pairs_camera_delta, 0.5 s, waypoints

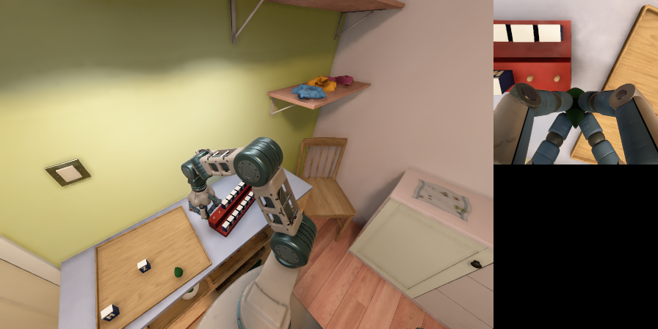R -190 216 754, -1 78 62, -98 12 -17, 17, tips 0 -18 157, 18 0 157, 0 18 157, -18 0 157. Base. Camera 1581, 0 -78 -62

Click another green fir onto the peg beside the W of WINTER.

position x=+52 y=-26 z=+43 rotation rx=+0.3 ry=+0.0 rz=-0.2 grip=-15 thumb thumb_x=+0 thumb_y=+10 thumb_z=-5 index index_x=-17 index_y=+0 index_z=-9 middle middle_x=+0 middle_y=-18 middle_z=-10 ring ring_x=+17 ring_y=+0 ring_z=-9 | base forward=+0 left=+0 turn_left=+0.0
